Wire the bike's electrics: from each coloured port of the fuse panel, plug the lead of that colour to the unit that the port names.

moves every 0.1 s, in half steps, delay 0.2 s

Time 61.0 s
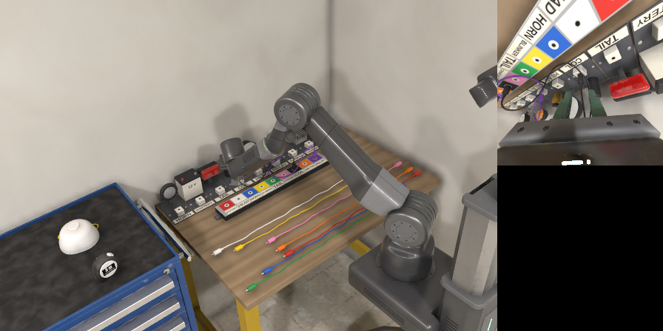C536 R461772620500581558400500499032e515666541

R500436443467522502500
R498444436467520502500
R496454429469520503500
R495462424469522506500
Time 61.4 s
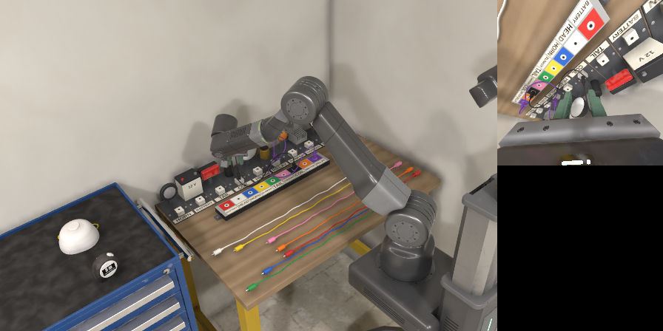C536 R460758608505593537401500514032e519659535

R495474421468522507500
R492482418470520509500
R489492419470520509500
R490498417470522509500
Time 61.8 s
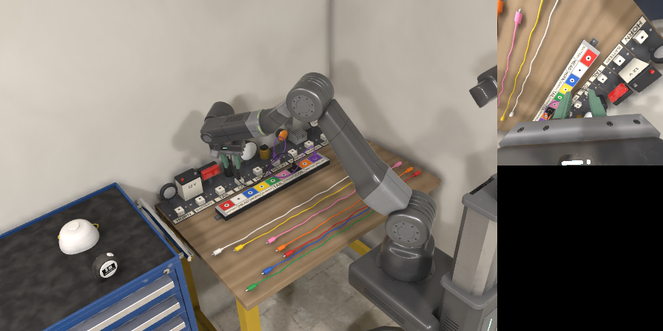C536 R458752590504599514404499530032e522655530

R490502417470522512500
R490504417471520513500
R489504419473520514500
R488510420473520514500
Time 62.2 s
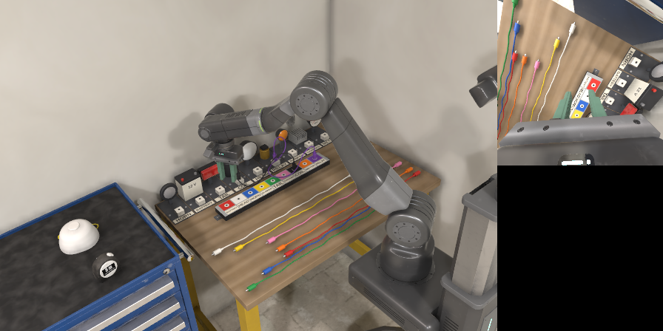C536 R455753572496600492410500544032e524652527

R486518422473520517500
R484526425473520517500
R484536430475520518500
R484548438475520521500
